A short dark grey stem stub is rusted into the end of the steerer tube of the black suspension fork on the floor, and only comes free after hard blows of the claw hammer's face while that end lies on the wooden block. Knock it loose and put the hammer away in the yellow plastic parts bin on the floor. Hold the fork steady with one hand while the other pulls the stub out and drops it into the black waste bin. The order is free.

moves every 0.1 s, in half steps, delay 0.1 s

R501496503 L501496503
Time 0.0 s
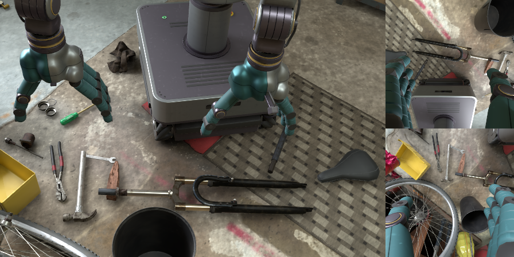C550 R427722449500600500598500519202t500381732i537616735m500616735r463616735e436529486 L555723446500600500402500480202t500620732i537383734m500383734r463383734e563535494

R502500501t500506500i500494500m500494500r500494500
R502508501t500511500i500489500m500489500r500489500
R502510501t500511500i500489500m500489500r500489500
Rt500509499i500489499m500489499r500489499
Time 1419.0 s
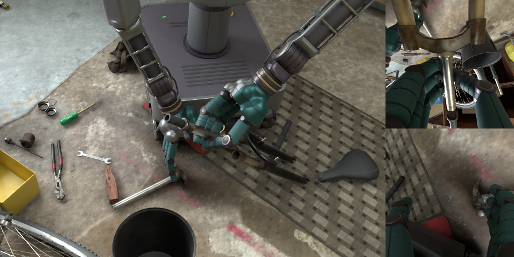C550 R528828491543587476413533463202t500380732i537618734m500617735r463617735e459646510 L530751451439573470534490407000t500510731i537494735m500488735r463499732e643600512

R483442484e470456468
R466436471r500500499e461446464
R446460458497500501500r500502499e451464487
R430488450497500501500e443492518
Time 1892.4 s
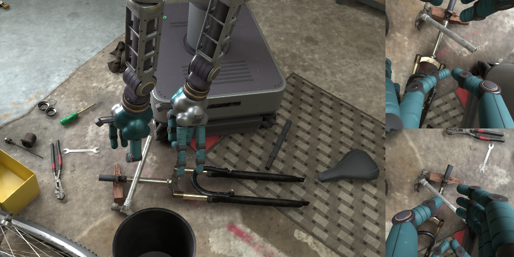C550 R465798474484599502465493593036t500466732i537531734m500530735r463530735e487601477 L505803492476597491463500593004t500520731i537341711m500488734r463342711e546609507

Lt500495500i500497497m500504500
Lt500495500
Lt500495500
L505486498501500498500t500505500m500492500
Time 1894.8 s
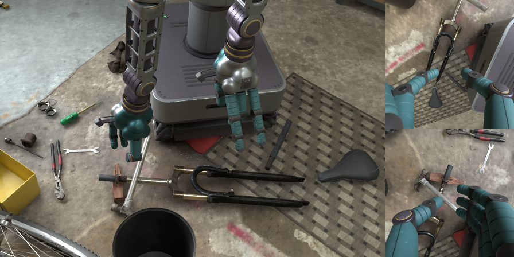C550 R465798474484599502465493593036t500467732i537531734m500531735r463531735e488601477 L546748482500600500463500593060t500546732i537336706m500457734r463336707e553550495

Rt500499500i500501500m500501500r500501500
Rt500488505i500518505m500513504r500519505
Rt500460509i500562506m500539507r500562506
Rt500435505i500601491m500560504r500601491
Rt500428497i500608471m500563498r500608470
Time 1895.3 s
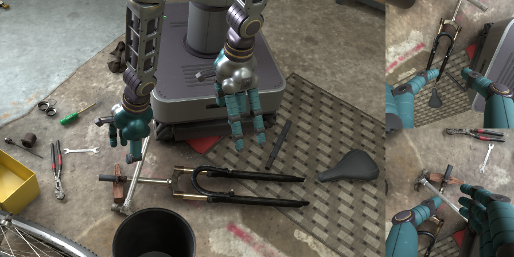C550 R465798474484599502465493593061t500455736i537551740m500544739r463552741e487601477 L546748482500600500463500593060t500546732i537336706m500457734r463336707e553550495

Rt500450493i500575467m500552493r500575466
Rt500473494r500536477
Rt500486496i500514489r500514489
hold
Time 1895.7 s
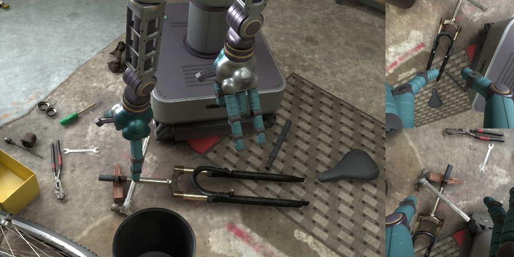C550 R465798474484599502465493593197t500388735i537659711m500613736r463659711e488601477 L546748482500600500463500593060t500546732i537336706m500457734r463336707e553550495

Rt500493497
R501496503500496500500t500510499m500496500
R504496506498490499500m500490499
R507498509498480499500t500511500m500489500
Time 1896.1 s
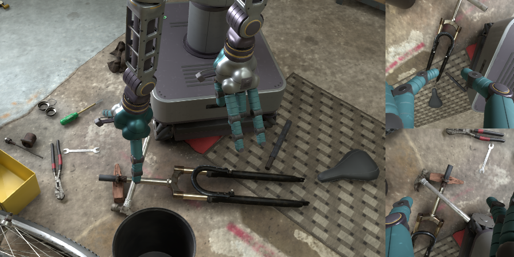C550 R465798474484599502464493593202t500382732i537662709m500616735r463664707e487601477 L546748482500600500463500593060t500546732i537336706m500457734r463336707e553550495

R510500513499472497500t500508499m500490499
R512500513497466497500t500507500m500489500
R513500516497464497500t500506500m500489500
R513500516497462497500t500506500m500489500
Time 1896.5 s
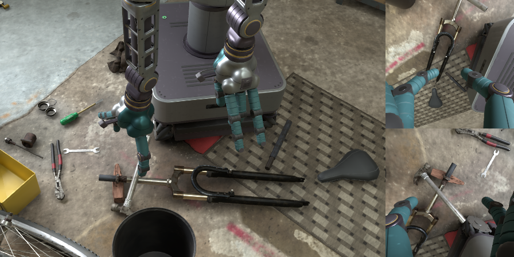C550 R466799477485599498447494585177t500396732i537662709m500601735r463664707e481601478 L546748482500600500463500593060t500546732i537336706m500457734r463336707e553550495

R515502517498464495500t500506500m500489500
R512502518498464495500t500507500m500489500
R512500518498464495500t500507499m500488500
R512500518497464497500t500508499m500488500
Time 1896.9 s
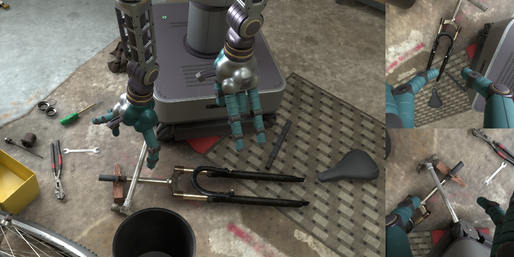C550 R469800480488599493426496567156t500403733i537662709m500587735r463664707e473602479 L546748482500600500463500593060t500546732i537336706m500457734r463336707e554550495

R511500515497464497500t500508499m500488500 L501496503
R513502516497464497500t500508500m500488500e478512506
R511500515498466495500t500509500m500488500e481512505
R514506519498470495500t500510500m500488500e489516506
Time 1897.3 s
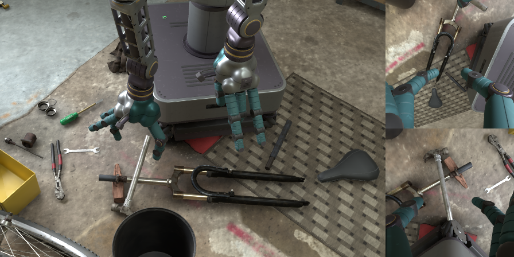C550 R471800483492599488410498544133t500412732i537662709m500573735r463664707e469604480 L546748482500600500463500593060t500546732i537336706m500457734r463336707e553550495

R516512519499478497500t500510500m500488500e496522509
R521524524500488500500t500510500m500488500e505534513
R521528522500496500500t500510500m500488500e509536515
R517522518t500510500m500488500e513532512
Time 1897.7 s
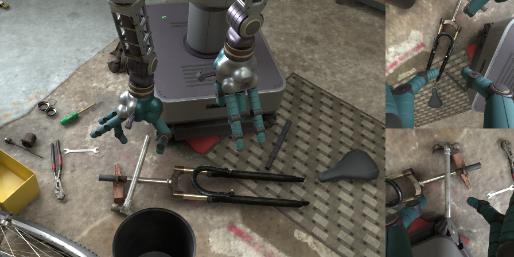C550 R474804486496599487404500528108t500422732i537662709m500559735r463664707e469608481 L546748482500600500463500593060t500546732i537336706m500457734r463336707e553550495

R509510510t500510500m500488500e508518507
R503500503t500512500m500488500e503508503
Rt500512500m500488500e499502502
Rt500512500m500495500
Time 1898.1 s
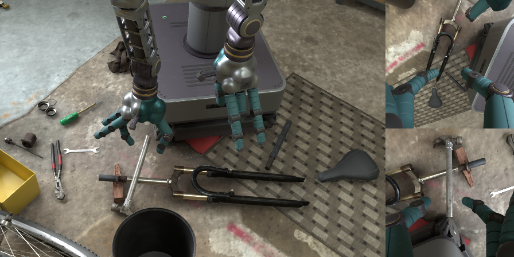C550 R476807489496599487404500528082t500434732i537662709m500544735r463664707e470612483 L546748482500600500463500593060t500546732i537336706m500457734r463336707e553550495

Rt500512500m500495500
Rt500512500
Rt500512500
R500498500t500512500
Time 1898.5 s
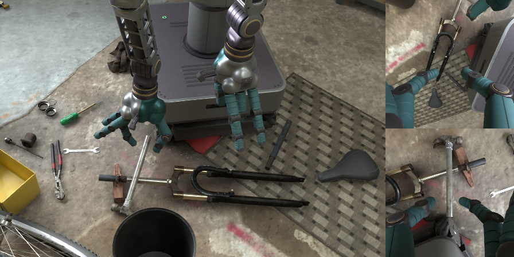C550 R476807489496599487404500528061t500448732i537662709m500537735r463664707e470612483 L546748482500600500463500593060t500546732i537336706m500457734r463336707e553550495

Rt500501499m500497499
Rt500505498i500499500m500490497r500497503
Rt500504500i500502497m500501500r500499500
Rt500504501m500503501r500500499
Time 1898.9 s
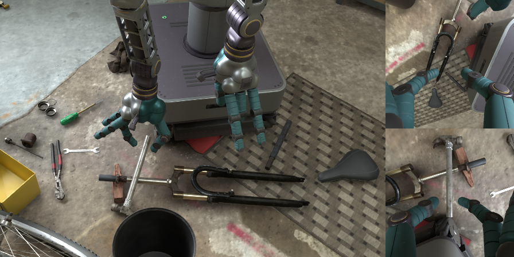C550 R476807489496599487404500528050t500455731i537661710m500533734r463664707e470612483 L546748482500600500463500593060t500546732i537336706m500457734r463336707e553550495

R502498501t500504501m500504502r500502498
R500510500t500504500m500498500
R499526497t500505500m500497500
R498540495t500501500m500499500
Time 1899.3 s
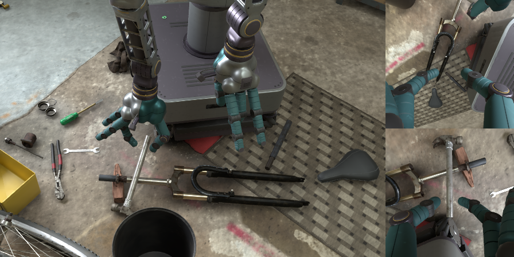C550 R477808489496599487404500528046t500460732i537657713m500535735r463664706e470613483 L546748482500600500463500593060t500546732i537336706m500457734r463336707e553550495

R498544495t500504499i500505495m500493498r500496503
R500536496t500501500i500507493m500499500r500499500
R499526497t500502500i500507494m500498500r500501500
R499514497t500505499i500505496m500494499r500496504
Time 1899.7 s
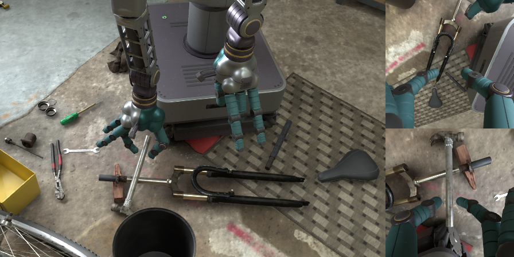C550 R476817488496599487404500528037t500464731i537656714m500530733r463661709e471621487 L546748482500600500463500593060t500546732i537336706m500457734r463336707e553550495

R498506499t500499500i500508493m500501500r500502499
R500500500t500501500r500501499
Rm500505501
Ri500502498
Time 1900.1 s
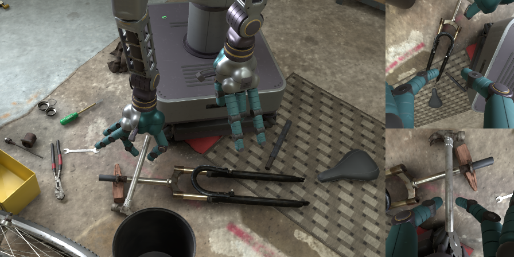C550 R476820487496599487404500528036t500465731i537662709m500529734r463663708e471623489 L546748482500600500463500593060t500546732i537336706m500457734r463336707e553550495

hold
hold
Rt500503500m500496500
Rt500504500
Rm500496500
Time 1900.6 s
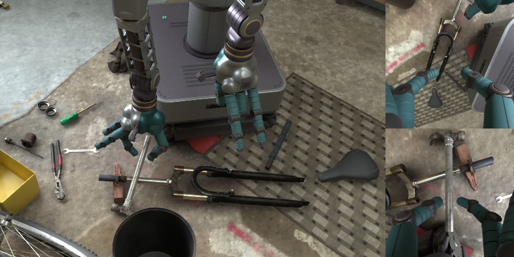C550 R476820487496599487404500528037t500466731i537661709m500531734r463664706e472623489 L546748482500600500463500593060t500546732i537336706m500457734r463336707e553550495

Rt500504500m500496500
Rt500504500m500496500
Rm500496500
Rt500504500m500496500
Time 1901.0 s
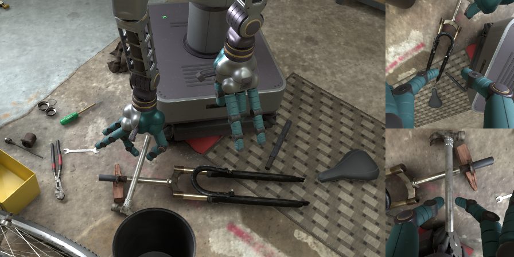C550 R476820487496599487404500528027t500471731i537661709m500526734r463664706e472623489 L546748482500600500463500593060t500546732i537336706m500457734r463336707e553550495

Rt500504500m500496500
Rm500496500
Rt500498500m500496500
Rt500504498i500502498m500493497r500498502
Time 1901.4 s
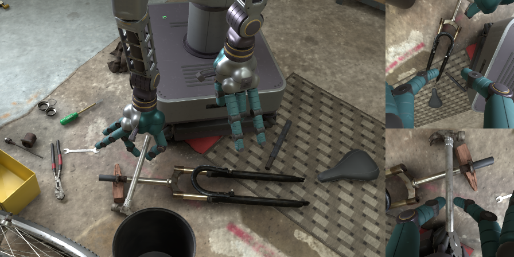C550 R476820487496599487404500528020t500474732i537661709m500522735r463664706e472623489 L546748482500600500463500593060t500546732i537336706m500457734r463336707e553550495

Rt500511496i500497502m500482493r500491507
Rt500519493i500492507m500474488r500490508
Rt500519493i500489508r500490508
Ri500491507m500474488r500490507
Rt500518493i500492506r500490507
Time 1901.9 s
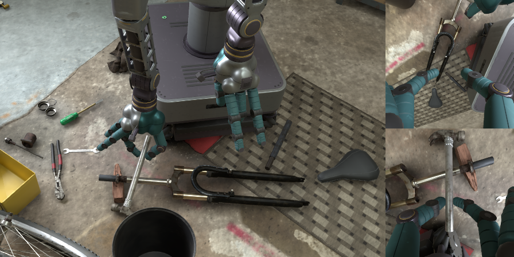C550 R476820487496599487404500528016t500475731i537652717m500520734r463655714e471623489 L546748482500600500463500593060t500546732i537336706m500457734r463336707e553550495

Ri500490507r500489507
Ri500495503r500489507
Rr500489506
Ri500499501r500489506
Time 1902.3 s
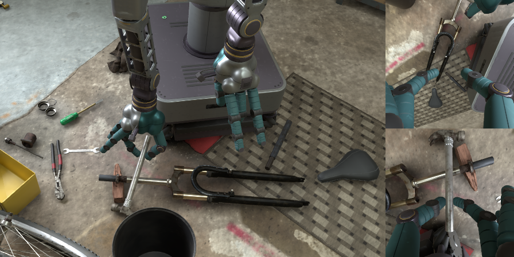C550 R476820487496599487404500528016t500475731i537641725m500520734r463642722e471623489 L546748482500600500463500593060t500546732i537336706m500457734r463336707e553550495

R500492500490500503500i500495503r500490506e506506502
R501486498481500505500r500492504
R500474494481500505500i500499501r500492504
R497462486i500499501
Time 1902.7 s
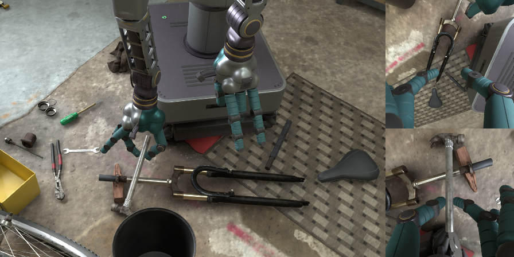C550 R476819487495598481404500528016t500475731i537637727m500520734r463630729e472624489 L546748482500600500463500593060t500546732i537336706m500457734r463336707e553550495

R492452473
R490446466i500502498
R489440459
R486440455
